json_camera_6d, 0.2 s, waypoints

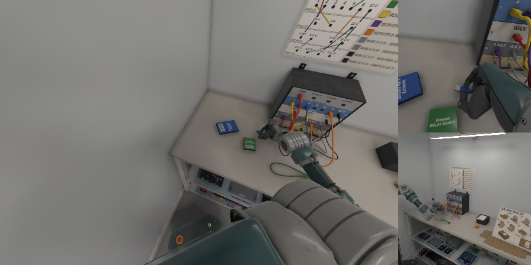R 316 4 733, -42 25 87, 58 -67 46, 2, tips 17 33 107, 18 57 109, 7 44 65, -10 40 58, -21 40 52. Base. Camera 632, 0 -58 -82
{"arm": {"position": [0.316, 0.004, 0.733], "rotation": [-0.701, -0.700, -0.138, 0.578, -0.671, 0.464], "gripper": 0.002, "thumb": [0.017, 0.033, 0.107], "index": [0.018, 0.057, 0.109], "middle": [0.007, 0.044, 0.065], "ring": [-0.010, 0.040, 0.058], "little": [-0.021, 0.040, 0.052]}, "base": [0.000, 0.000, 0.000]}

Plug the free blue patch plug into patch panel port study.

{"arm": {"position": [0.317, 0.003, 0.733], "rotation": [-0.701, -0.700, -0.137, 0.579, -0.670, 0.464], "gripper": 0.000, "thumb": [0.018, 0.042, 0.102], "index": [0.020, 0.047, 0.103], "middle": [0.007, 0.044, 0.064], "ring": [-0.010, 0.041, 0.057], "little": [-0.021, 0.040, 0.052]}, "base": [0.000, 0.000, 0.001]}
